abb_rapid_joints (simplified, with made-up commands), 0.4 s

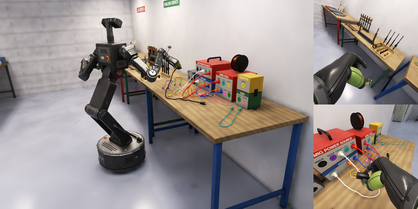R joints 7 52 11 128 14 -109 109, 421 -479 1033, 58 -3 -81, -7 -100 -1, 6, tips 13 33 124, 15 63 125, 7 45 63, -10 43 56, -22 42 51. L joints -43 4 81 126 100 -76 11, 161 444 971, 55 -60 -58, -74 -67 0, 19, tips 15 -23 124, 15 -71 125, 6 -43 74, -10 -41 65, -21 -39 60. Torso joints 449. Base. Camera -1205 -1886 1457, 64 69 -34, 72 -70 -5
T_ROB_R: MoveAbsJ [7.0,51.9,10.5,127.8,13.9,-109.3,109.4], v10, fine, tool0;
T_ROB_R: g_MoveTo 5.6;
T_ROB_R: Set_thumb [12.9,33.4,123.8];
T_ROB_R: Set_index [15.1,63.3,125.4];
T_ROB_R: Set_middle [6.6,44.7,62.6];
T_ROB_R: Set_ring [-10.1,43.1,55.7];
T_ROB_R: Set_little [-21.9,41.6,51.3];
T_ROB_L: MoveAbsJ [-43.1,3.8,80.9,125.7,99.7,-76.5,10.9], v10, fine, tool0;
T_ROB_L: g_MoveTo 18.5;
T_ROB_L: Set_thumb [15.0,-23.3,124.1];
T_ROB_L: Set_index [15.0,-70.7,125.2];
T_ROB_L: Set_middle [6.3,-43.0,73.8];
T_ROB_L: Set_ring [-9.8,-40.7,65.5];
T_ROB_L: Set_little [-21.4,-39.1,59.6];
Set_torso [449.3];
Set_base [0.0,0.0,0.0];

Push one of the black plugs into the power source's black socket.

T_ROB_R: MoveAbsJ [6.8,52.0,10.9,127.6,14.1,-109.1,109.3], v200, fine, tool0;
T_ROB_R: g_MoveTo 0.0;
T_ROB_R: Set_thumb [20.9,71.4,104.8];
T_ROB_R: Set_index [24.0,23.8,103.5];
T_ROB_R: Set_middle [6.6,44.8,62.6];
T_ROB_R: Set_ring [-10.2,43.4,55.4];
T_ROB_R: Set_little [-21.3,40.8,51.6];
T_ROB_L: MoveAbsJ [-43.1,3.5,80.9,126.1,99.7,-76.4,11.0], v150, fine, tool0;
T_ROB_L: Set_thumb [14.4,-23.1,124.1];
T_ROB_L: Set_index [14.7,-70.9,125.2];
T_ROB_L: Set_middle [6.2,-43.1,73.5];
T_ROB_L: Set_ring [-9.8,-40.7,64.8];
T_ROB_L: Set_little [-21.2,-39.1,59.6];
Set_base [-2.1,40.7,2.3];
